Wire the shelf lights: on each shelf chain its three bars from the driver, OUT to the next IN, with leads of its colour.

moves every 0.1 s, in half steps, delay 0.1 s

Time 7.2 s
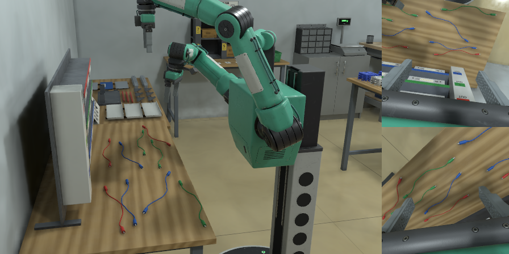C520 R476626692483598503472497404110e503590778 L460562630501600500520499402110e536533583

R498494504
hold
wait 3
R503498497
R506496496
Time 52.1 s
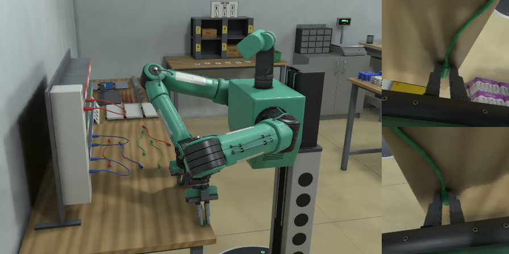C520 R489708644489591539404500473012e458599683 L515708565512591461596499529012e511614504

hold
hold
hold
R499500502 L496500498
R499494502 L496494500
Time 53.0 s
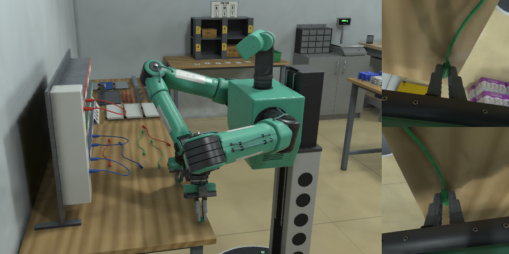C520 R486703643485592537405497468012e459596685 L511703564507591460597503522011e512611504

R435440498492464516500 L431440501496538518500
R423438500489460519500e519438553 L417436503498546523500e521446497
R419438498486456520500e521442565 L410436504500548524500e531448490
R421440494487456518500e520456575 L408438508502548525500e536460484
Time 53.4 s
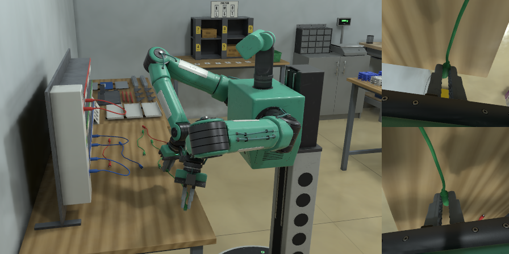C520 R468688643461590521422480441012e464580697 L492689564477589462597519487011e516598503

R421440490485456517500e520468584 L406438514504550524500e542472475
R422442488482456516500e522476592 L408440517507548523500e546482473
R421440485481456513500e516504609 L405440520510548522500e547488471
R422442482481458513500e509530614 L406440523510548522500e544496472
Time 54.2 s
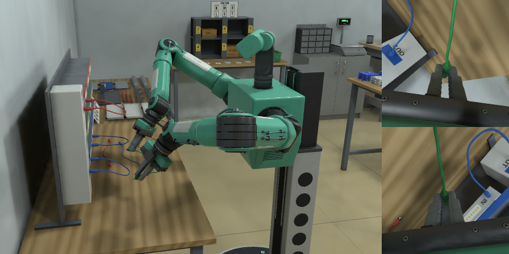C520 R433662635449578463479447418012e473579737 L449663574438578510555552435011e533593494

R430442470477458502500e502544547 L411442531518546513500
R435446470478460501500e498530523 L414444533519544511500
R440444468480462500500 L420446529520542509500
R448450469482466501500 L429450524518536508500
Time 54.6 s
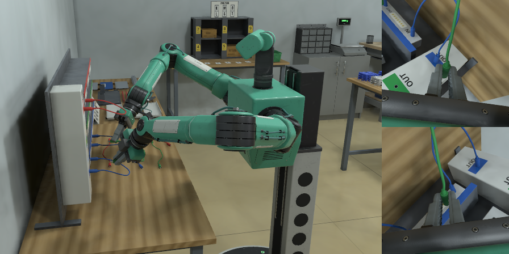C520 R418650628464569438503434425012e473587744 L430651580441569542527566429011e530593495

R463460476485472500500 L448460518513528506500
R478474485489482499500 L470474513509518504500
R493484492494490499500 L488486508505510503500
hold
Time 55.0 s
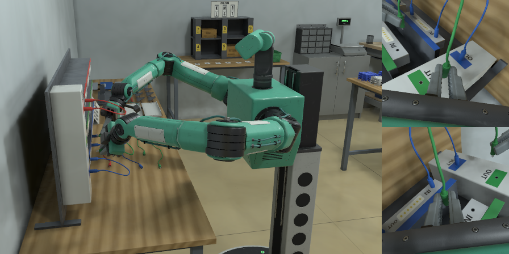C520 R412644625473564428513428432012e470595745 L422645583446564555515572432011e526599496

R504498500 L504498502
hold
hold
hold
hold
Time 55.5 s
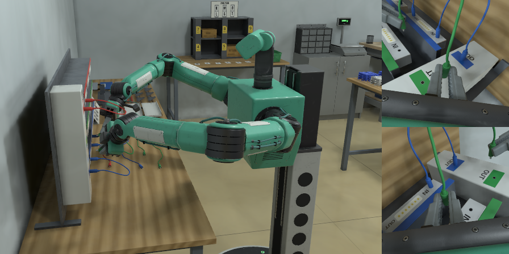C520 R412644624474563427514428432012e469597745 L421645584446563556514572432011e525600496

R505500498
L504500500
hold
hold
L502498501
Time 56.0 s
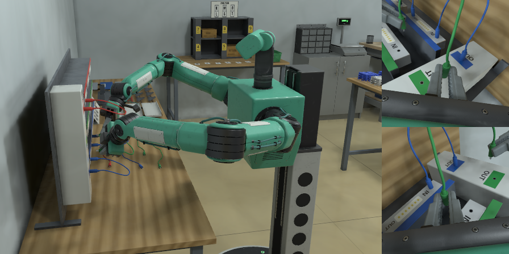C520 R412644624474564427514428432012e469597745 L422645583446563556514572432011e525600496

R501494498 L499496502
R499488493 L497490507
R497480483 L489482515
R495470473 L481472522
R492466470 L477468525
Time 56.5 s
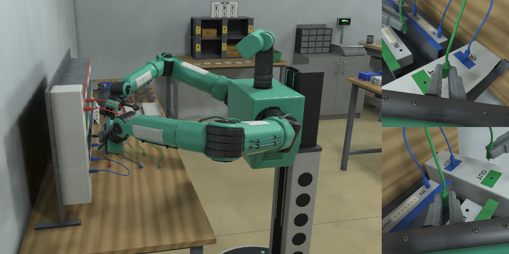C520 R411642622474564427514428432012e469596743 L420644585446563556514572432011e524599497

R490470473 L479472521
R488480483 L482482511
R487490490499500502500 L484490506
R487496494 L485496500
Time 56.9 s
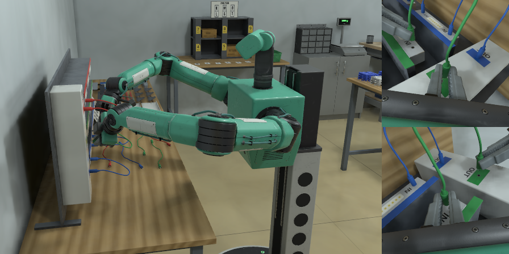C520 R409636617474564427514428432012e467594738 L415638589446564556514572432011e519597501

R486498496 L486498496501498498500
R486498498e493502486 L486498496
R485500500e493502486 L486500496500500500500
R481500498 L483500494
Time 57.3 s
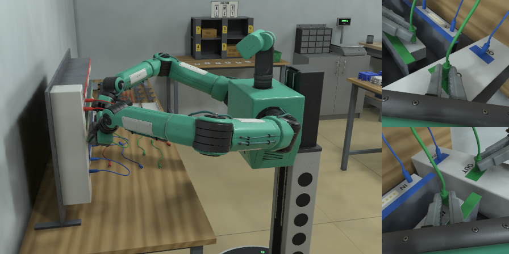C520 R406636616474563427515428432012e465595736 L412638589447564556515572432011e517598503

R477500498 L477502492
R472502498 L476502491
R472502498 L479502493
R478502499 L477502492
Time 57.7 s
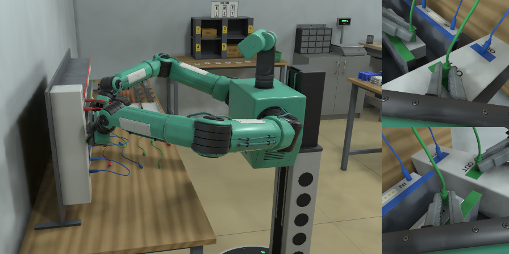C520 R404636615476564427515428432012e464596734 L410638588448564557515572432011e515600504

R477502498
hold
hold
R487500499499502502500 L488500497499498502500
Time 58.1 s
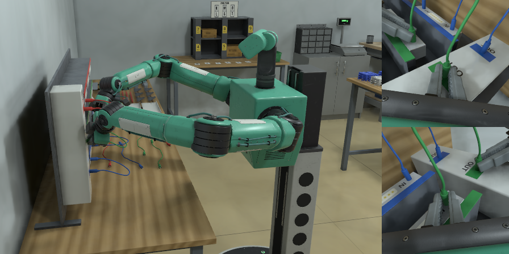C520 R404636615476564427515428432012e464597733 L410638588449565557515572432011e514601504

R497498501 L498498499500500500500
R504498502 L504498502
R510498502 L510498502
R510498502500500500500
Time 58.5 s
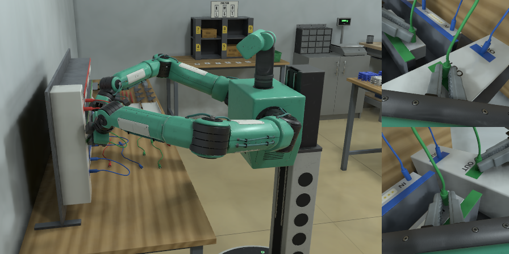C520 R404636615475564427514428432012e464596734 L410638588450565557515572432011e515600504

hold
hold
R505496503500500500500 L505496503500500500500 B500500500
hold
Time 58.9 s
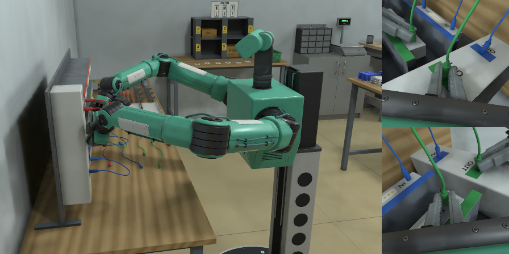C520 R404636615475563427514428432012e465595735 L410638588449564557515572432011e516599503

hold
hold
R504496502 L504496502
hold
hold
hold
R504498502 L504498502
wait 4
R504498502500500500512 L504498502500500500513
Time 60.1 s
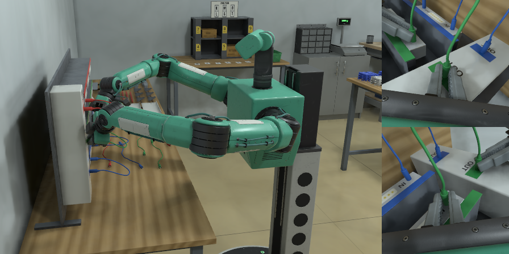C520 R404636615475564427514428432012e465595735 L410638588449564557515572432011e515600503

hold
hold
hold
R504496502 L504496500
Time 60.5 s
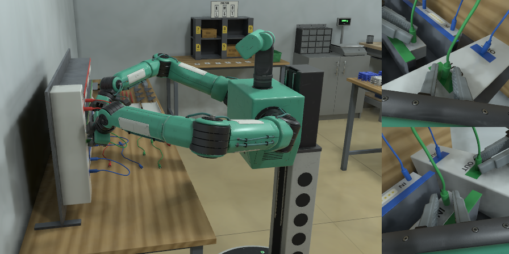C520 R404636615475564427514428432024e465596735 L410638588449564557515572432024e515600503

R512494508 L514494498
R522490515502500501500 L525490494
R529486522502502501500 L535486492498498499500
R539486534504510502500 L549486490496492498500
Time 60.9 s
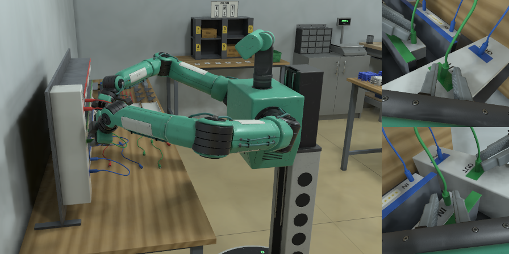C520 R408634618475564428514428432024e467594738 L415637587449565556516571432024e519598501

R552494550508518502500 L565490488492484498500
R566506562514528502500 L579504490486476496500e548436491
R572522573519538502500 L588520496481466493500
R572538582522544499500 L588536501480460491500
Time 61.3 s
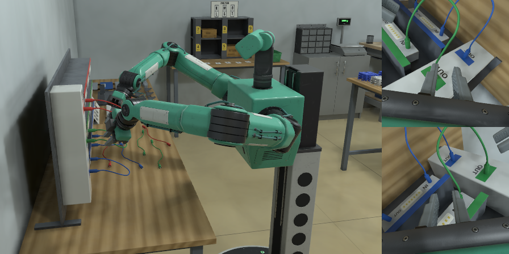C520 R419635628463569438503434425024e475584745 L428637585443570543527566430024e527589498

R567554588526546497500e529472518 L581550507480458486500
R558564589524548496500e513496515 L567562511481456484500
R548572591523550493500e497518512 L558568518481454484500
R546576592524550491500e487526505 L553574523482454483500
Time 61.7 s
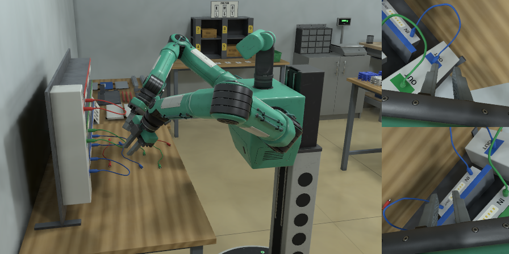C520 R433648647448578466474448419024e483575750 L445649586441580512555551434024e529576504

R540578589523548489500e479530497 L545574527484456482500
R537580586522548486500e473542496 L540578532487456481500
R534584584521550483500e471544495 L534580536488456479500
R528584581519548482500e470556497 L530582540489456477500
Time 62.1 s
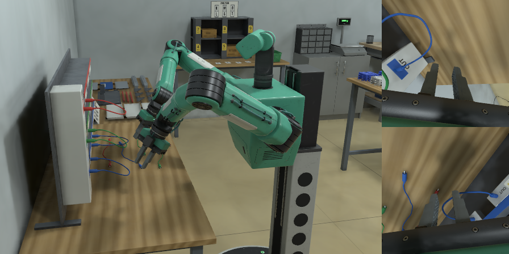C520 R442668669451587503437467429024e478584751 L455668593456587480583532455024e508572529

R528582577517548482500e472558498 L527582546490456478500
R528582577516548481500e478566505 L524582553493456477500
R528580573514548480500e483570512 L522578557496456476500
R528572568512546479500 L521572558498458477500
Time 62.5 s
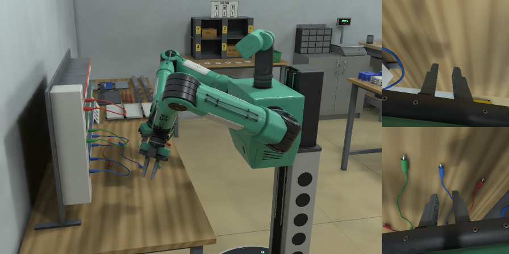C520 R448686686470591529412486455024e474599754 L460686605482591463598513485024e491583550

R526558558509540480500 L521560554498464479500
R523542546505532485500e504544520 L519544544500472485500
R520528533502522490500e508544521 L516528532501480489500
R513514519503512495500e505528518 L511514518501488494500
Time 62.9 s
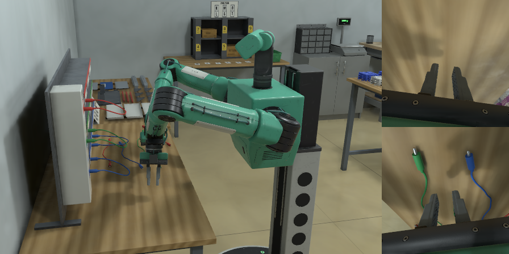C520 R452696696489592537403498476024e474606757 L464696614501592461600502506024e485593560

hold
L501500498
R502498496
hold
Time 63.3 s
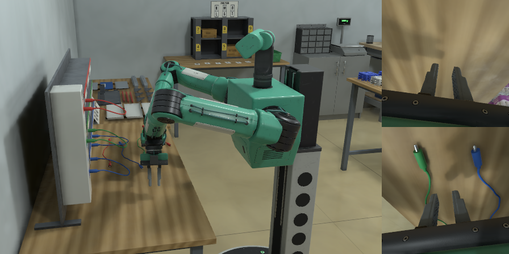C520 R453698698492592539402500480024e475609759 L464698616504592461600500509024e484596562

hold
hold
R501496498 L502496496
hold
hold
